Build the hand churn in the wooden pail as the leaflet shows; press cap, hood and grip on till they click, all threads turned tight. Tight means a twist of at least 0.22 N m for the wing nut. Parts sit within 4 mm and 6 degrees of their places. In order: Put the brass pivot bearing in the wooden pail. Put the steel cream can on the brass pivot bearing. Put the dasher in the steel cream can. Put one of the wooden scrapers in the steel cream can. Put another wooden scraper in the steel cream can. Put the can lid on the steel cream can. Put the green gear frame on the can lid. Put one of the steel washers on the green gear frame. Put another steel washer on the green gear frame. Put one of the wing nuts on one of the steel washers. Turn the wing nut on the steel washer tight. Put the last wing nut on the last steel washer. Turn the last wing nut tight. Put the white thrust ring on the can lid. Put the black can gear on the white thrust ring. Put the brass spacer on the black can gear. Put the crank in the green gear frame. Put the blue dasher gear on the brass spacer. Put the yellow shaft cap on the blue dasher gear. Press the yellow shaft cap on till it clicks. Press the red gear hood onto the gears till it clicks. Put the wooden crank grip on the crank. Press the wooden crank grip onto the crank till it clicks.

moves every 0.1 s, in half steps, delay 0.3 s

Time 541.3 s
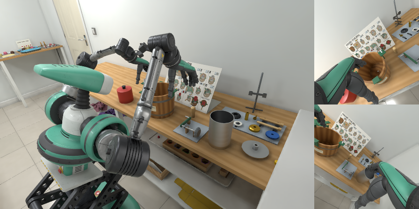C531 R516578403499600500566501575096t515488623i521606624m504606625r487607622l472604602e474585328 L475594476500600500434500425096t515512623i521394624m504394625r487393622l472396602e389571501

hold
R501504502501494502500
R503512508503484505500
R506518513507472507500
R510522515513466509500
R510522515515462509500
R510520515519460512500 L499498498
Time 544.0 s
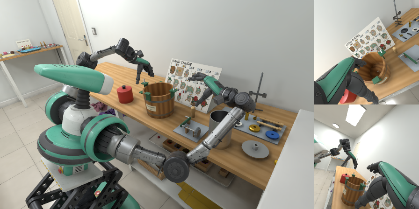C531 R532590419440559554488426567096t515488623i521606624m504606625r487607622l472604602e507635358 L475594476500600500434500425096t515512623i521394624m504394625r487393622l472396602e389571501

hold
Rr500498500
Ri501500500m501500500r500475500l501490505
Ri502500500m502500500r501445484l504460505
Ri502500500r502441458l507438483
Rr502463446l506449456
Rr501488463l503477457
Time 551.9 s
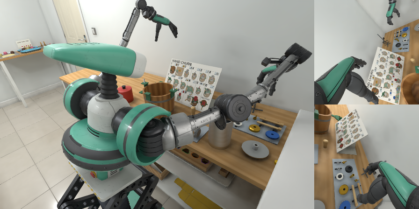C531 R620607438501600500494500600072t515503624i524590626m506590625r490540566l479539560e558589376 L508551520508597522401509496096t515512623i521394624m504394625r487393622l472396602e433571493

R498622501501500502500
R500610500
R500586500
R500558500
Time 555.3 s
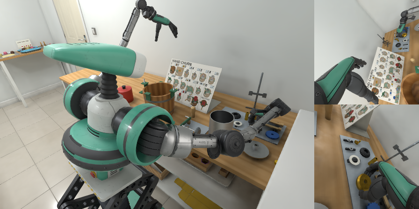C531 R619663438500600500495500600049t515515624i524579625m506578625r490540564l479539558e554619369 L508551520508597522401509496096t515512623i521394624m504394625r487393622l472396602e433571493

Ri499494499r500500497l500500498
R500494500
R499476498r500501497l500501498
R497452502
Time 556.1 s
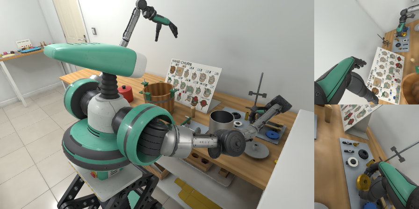C531 R619657438500600500495500600049t515514624i524578625m506578626r491541558l479541553e555619369 L508551520508597522401509496096t515512623i521394624m504394625r487393622l472396602e433571493

R411424561498498501500r500502499
R407428563498498501500e497496521
R403434564497496499500
R400438563496496500500
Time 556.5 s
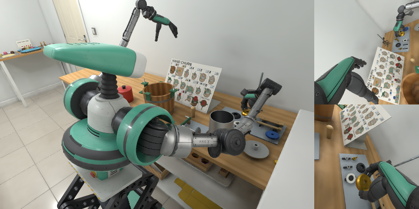C531 R607639447501600498494502600049t515514624i524578625m506578626r490542556l478542551e555618370 L508551520508597522401509496096t515512623i521394624m504394625r487393622l472396602e433571493

R397442562
R396444561498498501500
R394448560497496499500
R393450558496496500500
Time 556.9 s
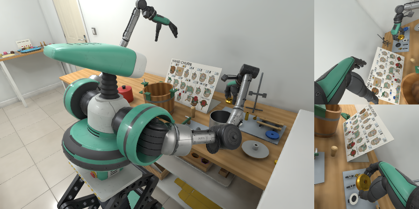C531 R590628459501600496493504600049t515514624i524578625m506578626r490543556l478542551e554617375 L508551520508597522401509496096t515512623i521394624m504394625r487393622l472396602e433571493

R390452558
R390456558497498499500
R387460557496496500500
R386460555e472466553
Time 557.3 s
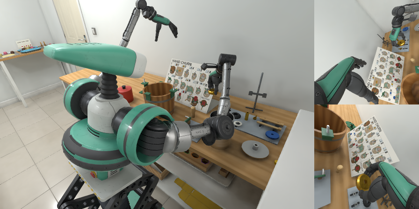C531 R565617472501600493490507599049t515514624i524578625m506578626r490543556l478542551e550615385 L508551520508597522401509496096t515512623i521394624m504394625r487393622l472396602e433571493

R382464553498496501500e484450538
R384468552497498499500e492434529
R383476550497498499500e487430532
R383482550498498501500e467448542
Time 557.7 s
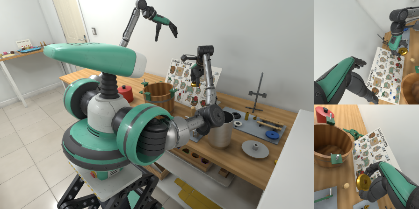C531 R542609484501600491489509599049t515514624i524578625m506578626r490543556l478542551e544610397 L508551521508597522401509496096t515512623i521394624m504394625r487393622l472396602e433571493

R378488551498498501500e451468550
R376496547498498501500e442480553
R379512544e448478545
R387528538500498500500e462466529
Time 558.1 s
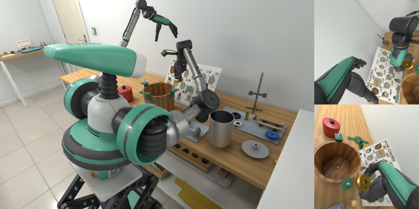C531 R519605494502599489487511598049t515514624i524578625m506578626r490543556l478542551e541597404 L508551520508597522401509496096t515512623i521394624m504394625r487393622l472396602e433571493

R414554528e483472511
R444576516e500488500
R477586508e512512493
R494582502e514530491
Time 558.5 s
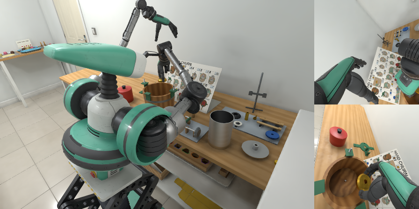C531 R495609502503599487486513598049t515514624i524578625m506578626r490543556l478542551e530592413 L508551521508597522401509496096t515512623i521394624m504394625r487393622l472396602e433571493

R502568499e511534491
R502550499
R502526499
hold
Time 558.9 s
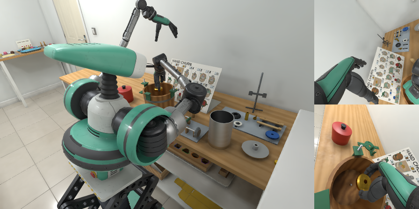C531 R489626504502599488485513598049t515514624i524579625m506578626r490543556l478542551e531593413 L508551521508597522401509496096t515512623i521394624m504394625r487393622l472396602e433571493

hold
hold
hold
R499494498
hold
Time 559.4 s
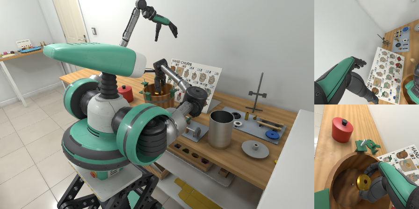C531 R490631504502599488485512598049t515514624i524579625m506578626r490543556l478542551e532597412 L508551521508597522401509496096t515512623i521394624m504394625r487393622l472396602e433571493

hold
hold
R499520498
R499544498
R501572497
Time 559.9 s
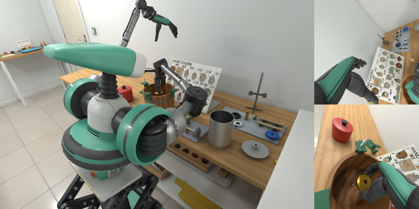C531 R490631504502599488485512598049t515514624i524579625m506578626r490543556l478542551e532596412 L508551521508597522401509496096t515512623i521394624m504394625r487393622l472396602e433571493

R502584499
R502586499
R499574498e500530496
R499556498
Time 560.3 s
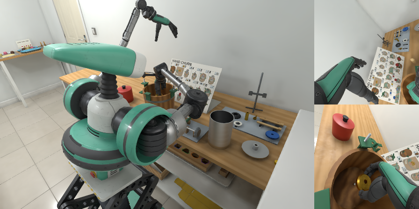C531 R489637504502599488485512598049t515514624i524579625m506578626r490543556l478542551e532601411 L508551520508597522401509496096t515512623i521394624m504394625r487393622l472396602e433571493

R500538500
R500526500
R499520498
hold
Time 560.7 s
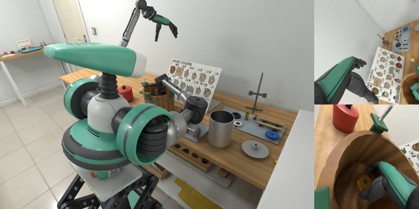C531 R490655504502599488485512598049t515514624i524579625m506578626r490543556l478542551e532608410 L508551521508597522401509496096t515512623i521394624m504394625r487393622l472396602e433571493

R500502500
hold
R500496500499500498500
hold
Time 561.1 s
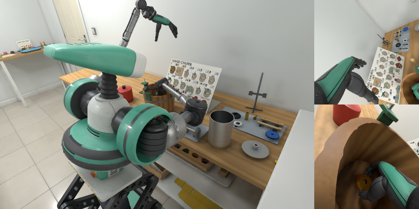C531 R490659504502599488485512598049t515514624i524579625m506578626r490543556l478542551e532610410 L508551521508597522401509496096t515512623i521394624m504394625r487393622l472396602e433571493

hold
R499498498
Lt500503499i500496498m500498499
Lt500511495i500486493m500492496r500495498l500498499
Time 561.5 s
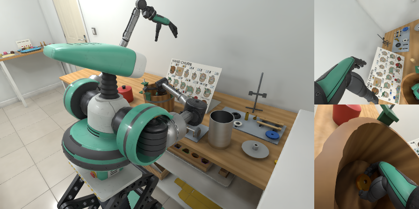C531 R490659504503599487485513598049t515514624i524578625m506578626r490543556l478542551e531610410 L508551521508597522401509496096t515512623i521394624m504394625r487393622l472396602e433571493

Lt500518489i500481488m500485491r500487492l499493495
Lt500520485i500480486m500484489r500484489l498485488
Li500487488m500485488r500485488l498484485
Lt500507493m500490491r500491493l499488489
Rt502513498 Lr500492494
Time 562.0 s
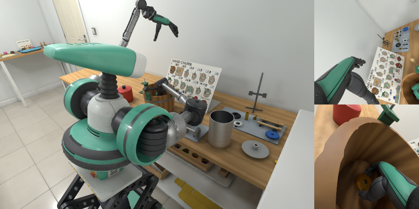C531 R490659504503599487485513598049t515514624i524578625m506578626r490543556l478542551e531610410 L508551521508597522401509496096t515523618i521384619m504386621r487388619l472393601e433571493

Lr500495496l499496495
R500498500t501509499i499496500m500495499 Ll499497496
Rt500503500i500498500m500498500
Rt499499500i500501500m500501500
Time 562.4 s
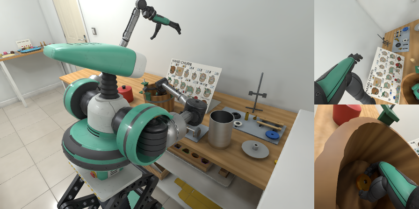C531 R490659504503599487485513598049t515514624i524578625m506578626r490543556l478542551e531610410 L508551521508597522401509496096t515536607i521371608m504371609r487372607l470378587e433571493

Rt499499500
Rt499498500i500502500m500503500
Rt500496500i500504500m500505500r500499501l500499501
Rt500493500i500508500m500509500r500499502
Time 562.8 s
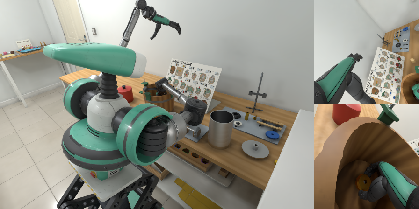C531 R490659504503599488485513598050t516514624i524579626m506578626r490543556l478542551e531610410 L508551520508597522401509496096t515536606i521371607m504370608r487369604l469375583e433571493

Ri500506500r500498506l500498505
Rr500499504
Rm500501500r500499507
R499496498r500499505l501499503
